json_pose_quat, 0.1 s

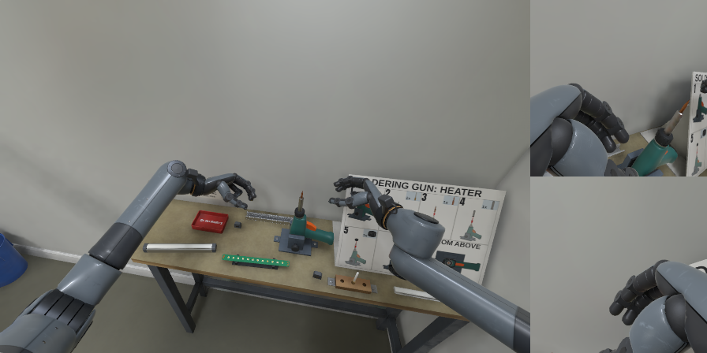R 640 -95 259, 31 83 -47, 95 -29 12, 39, tips 17 19 124, 26 74 125, 6 74 125, -13 40 67. L 618 158 209, -23 -81 -54, -96 28 -1, 27, tips 17 -25 123, 25 -68 125, 6 -68 124, -13 -41 67. Base. Camera 135 15 708, 76 14 -63, 18 -98 0
{"right": {"position": [0.640, -0.095, 0.259], "rotation": [0.263, -0.669, -0.536, -0.444], "gripper": 0.039, "thumb": [0.017, 0.019, 0.124], "index": [0.026, 0.074, 0.125], "middle": [0.006, 0.074, 0.125], "ring": [-0.013, 0.040, 0.067]}, "left": {"position": [0.618, 0.158, 0.209], "rotation": [0.380, 0.526, -0.704, 0.290], "gripper": 0.027, "thumb": [0.017, -0.025, 0.123], "index": [0.025, -0.068, 0.125], "middle": [0.006, -0.068, 0.124], "ring": [-0.013, -0.041, 0.067]}, "base": [0.000, 0.000, 0.000]}

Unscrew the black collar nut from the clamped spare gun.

{"right": {"position": [0.638, -0.083, 0.246], "rotation": [0.265, -0.684, -0.582, -0.351], "thumb": [0.016, 0.019, 0.124], "index": [0.026, 0.075, 0.125], "ring": [-0.013, 0.040, 0.066]}, "left": {"position": [0.617, 0.159, 0.210], "rotation": [0.380, 0.525, -0.704, 0.290], "index": [0.025, -0.069, 0.125], "middle": [0.006, -0.069, 0.124]}}
